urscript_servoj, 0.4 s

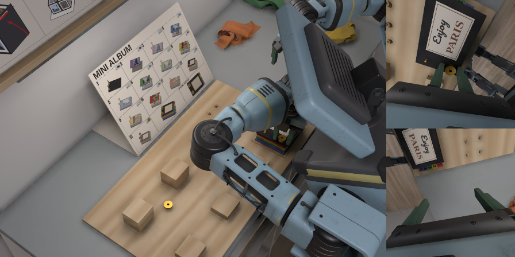R joints 143 61 -95 121 -75 97 -30, 431 -280 155, 0 -1 -100, 100 0 0, 110. L joints 127 -1 -91 108 93 -88 27, 342 -84 65, 2 1 -100, -99 -14 -2, 31. Torso joints 327. Base. Camera 15 846 1224, 37 -53 -76, -82 -58 0
servoj([2.5027, 1.0574, -1.6666, 2.1036, -1.3069, 1.6853, -0.5248]) # right
rq_move(0) # right
servoj([2.2194, -0.0241, -1.5942, 1.8765, 1.6287, -1.5397, 0.4648]) # left
rq_move(184) # left
set_torso([0.327])
set_base([0.000, 0.000, 0.0000])

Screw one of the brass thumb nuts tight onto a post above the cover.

servoj([2.5123, 1.0567, -1.6610, 2.1027, -1.2992, 1.6930, -0.5233]) # right
servoj([2.2687, -0.0228, -1.6166, 1.8817, 1.6628, -1.4997, 1.4240]) # left
set_torso([0.323])
set_base([0.000, 0.000, -0.0001])
